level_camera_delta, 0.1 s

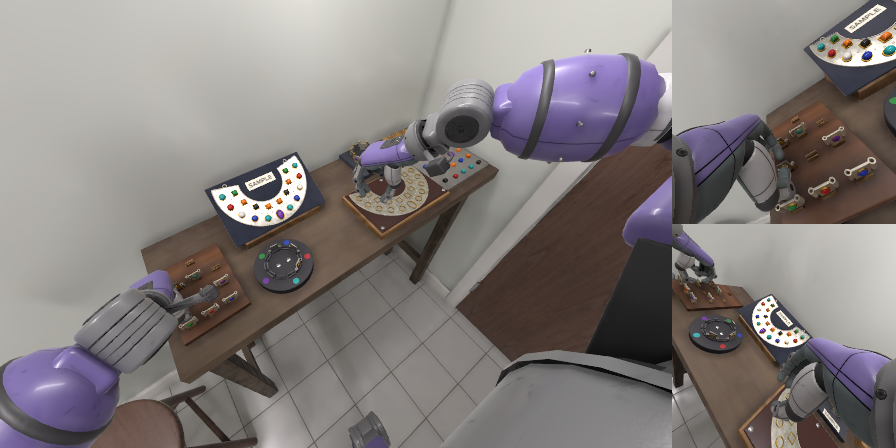R 80 381 380, 0 100 0, -86 0 51, 28, tips 15 26 125, 24 70 126, 6 68 125, -10 40 66. L -297 487 185, -5 100 5, 66 7 -74, 4, tips 18 -33 107, 18 -61 108, 6 -43 74, -10 -40 66. Base. Head -34 52. Camera 507, 0 79 62, 100 0 0

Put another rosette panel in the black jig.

R500500500500500500493t501510497i500494499m499495498r500500499 L500500500500500500501t500500500i500500500m499500500r501501500
